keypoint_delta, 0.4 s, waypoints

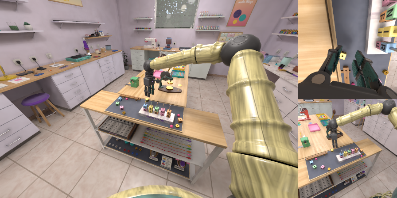R 4 458 716, 0 100 -2, -64 -1 -77, 40. Base. Head -12 36. Camera 578, 0 59 81, 100 0 0

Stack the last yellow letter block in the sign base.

R479535530503499499497500504 B500500500 E502500
